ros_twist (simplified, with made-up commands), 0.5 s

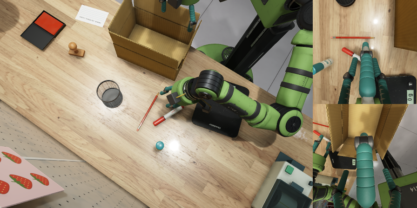R 410 52 280, 0 0 -100, 0 -100 0, 102. L 508 239 99, 35 -23 -91, -36 -93 10, 43. Camera 633 440 897, -9 -23 -97, -95 32 1

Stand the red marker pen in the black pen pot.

right_twist: {linear: {x: 0.000, y: 0.000, z: 0.000}, angular: {x: 0.00, y: 0.00, z: 0.00}}
right_gripper: {position: 0.102}
left_twist: {linear: {x: -0.071, y: 0.046, z: -0.050}, angular: {x: 0.08, y: 0.23, z: 0.11}}
left_gripper: {position: 0.043}
